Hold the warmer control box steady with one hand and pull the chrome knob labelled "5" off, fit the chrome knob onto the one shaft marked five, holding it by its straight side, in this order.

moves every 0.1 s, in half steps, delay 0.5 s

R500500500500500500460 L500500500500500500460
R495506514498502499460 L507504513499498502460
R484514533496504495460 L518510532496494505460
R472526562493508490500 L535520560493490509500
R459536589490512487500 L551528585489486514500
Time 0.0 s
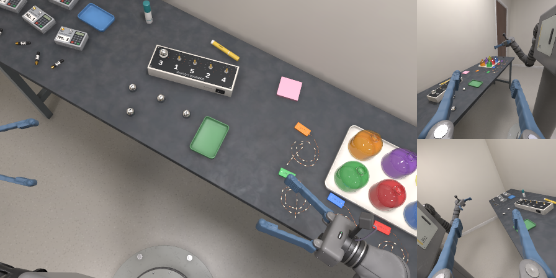C569 R539692284418507557557530577124e568751198 L405700311600507505503526403124e354747243

R450546611488518483460e508498555 L563534604487482517460e513498565
R445552624485520481460e507496569 L570540619485478519466e518496575
R441556632484522478460 L573542627484476521500e523496581
R439558635484522478460 L575544631486476522500e525492585
R439560638484522478460 L577546633486476522500e528488588
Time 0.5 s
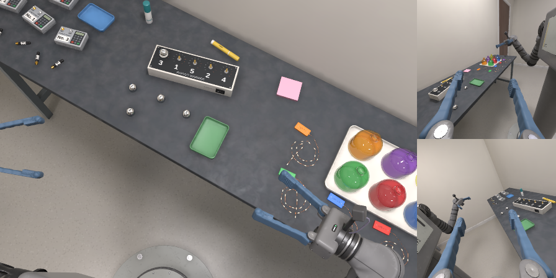C569 R536695291420512559560530574084e569750201 L409703318599511509506523403086e354747248

R439560638484522478460 L577546633486476522500e532486590
R441562636484522478460 L577548633484474523500e536482591
R441562636484522478473 L575548631484474523500e542480590
R441562636484522478500 L577548630484474523500e548478592
R441562636484522478500e476472613 L577550630486474522500e555476593
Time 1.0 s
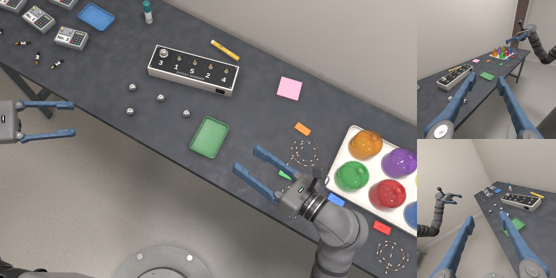C569 R526705313429526566571529564049e570750212 L422710339596523518515515402052e357746260

R441564636484522478500e492454612 L577550630486474522500e560472592
R442566634484522478500e506438610 L577552630486474522500e566468591
R445568634484522478500e509424616 L575554629484476523500e574464590
R445568634484522478500e501416617 L575554629484476523500
R447570634484520478500e493406621 L573556627484476523500e576448589
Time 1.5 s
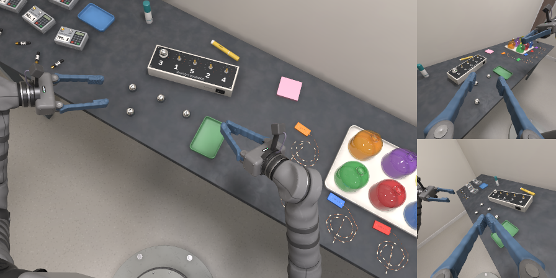C569 R513718342445544571583524550000e567746237 L438720366587541529529507404052e366741281

R447572634486520479500e480396624 L575558626486476522500e563434589
R451574632486520479500e464392622 L573562625486476522500e556420588
R454576631486522479500e441396619 L572566623486476522500e565412586
R460576623486520479500e423404610 L565568616486476522500e575410580
R466572613486520479500e410412597 L559566606487476520500e587414570
